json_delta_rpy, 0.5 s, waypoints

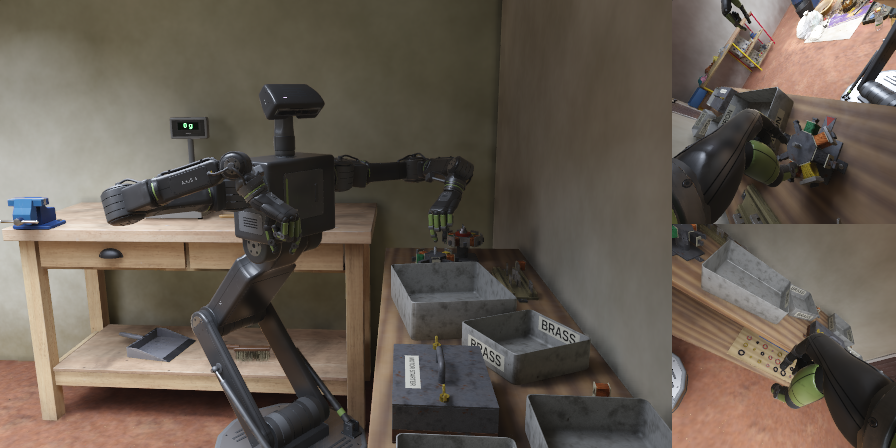R 339 -310 215, -1 0 -100, 87 50 -1, 13, tips 15 27 124, 15 67 126, 7 43 74, -10 40 66, -21 39 60. L 390 288 140, 6 -1 -100, -1 100 -1, 20, tips 15 -22 125, 15 -72 126, 7 -43 74, -10 -40 66, -22 -39 60. Base. Camera 1338 -1224 562, -66 72 -21, 74 67 -2

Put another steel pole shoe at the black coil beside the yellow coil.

{"right": {"position": {"x": 0.7, "y": 0.0, "z": -0.5}, "rotation": {"roll": 0.0, "pitch": -0.1, "yaw": 0.0}, "thumb": {"thumb_x": 0.2, "thumb_y": -0.1, "thumb_z": 0.0}, "index": {"index_x": 0.4, "index_y": -0.2, "index_z": 0.0}, "middle": {"middle_x": 0.0, "middle_y": 0.0, "middle_z": -0.3}, "ring": {"ring_x": 0.0, "ring_y": -0.1, "ring_z": 0.0}, "little": {"little_x": -0.5, "little_y": -0.1, "little_z": 0.0}}, "left": {"position": {"x": 188.3, "y": 23.2, "z": -14.1}, "rotation": {"roll": 0.2, "pitch": -7.3, "yaw": 23.6}, "grip": 0.26, "thumb": {"thumb_x": 0.1, "thumb_y": 3.5, "thumb_z": -0.2}, "index": {"index_x": 0.0, "index_y": -3.3, "index_z": -0.2}, "middle": {"middle_x": -0.1, "middle_y": 0.1, "middle_z": 0.0}, "little": {"little_x": 0.2, "little_y": 0.0, "little_z": 0.1}}, "base": {"forward": -0.1, "left": 0.0, "turn_left": 0.0}}
